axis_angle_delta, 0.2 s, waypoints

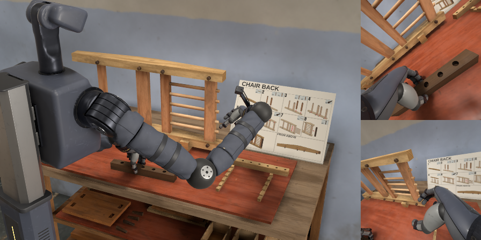R 582 -284 246, -20 74 -65, 96 27 0, 48, tips 15 15 124, 24 78 125, 6 78 126, -10 40 66, -21 39 60. L 377 -9 35, 0 0 -100, -96 -28 0, 25, tips 15 -27 124, 23 -68 125, 5 -67 125, -10 -40 60, -21 -41 54. Base. Camera -703 -1148 1000, 69 58 -43, 64 -77 -1

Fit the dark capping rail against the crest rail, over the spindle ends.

right position: -0.5 1.7 0.4; gripper: 4.8; thumb: 0.0 0.1 0.0; index: 0.0 0.0 0.0; middle: 0.0 0.1 0.0; ring: 0.0 0.0 0.0; little: 0.0 0.0 0.0
left position: -0.3 -0.1 2.0; gripper: 1.0; thumb: 0.5 -3.9 -1.8; index: -0.2 2.2 -0.7; middle: 0.0 2.1 -0.9; ring: 0.0 -0.1 -0.3; little: 0.0 0.0 -0.2
base: 0.0 0.0 0.0
